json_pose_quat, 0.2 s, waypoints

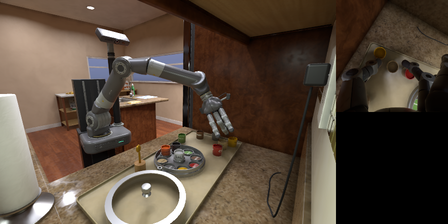R 671 450 105, 51 19 -84, 53 -83 14, 53, tips 0 -39 176, 30 124 157, 0 37 178, -30 124 157. Camera 1065 -210 371, -77 59 -24, 61 79 -1
{"arm": {"position": [0.671, 0.450, 0.105], "rotation": [0.015, -0.915, -0.287, -0.284], "gripper": 0.053, "thumb": [0.000, -0.039, 0.176], "index": [0.030, 0.124, 0.157], "middle": [0.000, 0.037, 0.178], "ring": [-0.030, 0.124, 0.157]}}

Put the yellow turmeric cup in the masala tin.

{"arm": {"position": [0.679, 0.486, 0.098], "rotation": [0.028, -0.906, -0.301, -0.296], "thumb": [0.000, -0.040, 0.176], "index": [0.030, 0.124, 0.158], "ring": [-0.030, 0.125, 0.157]}}
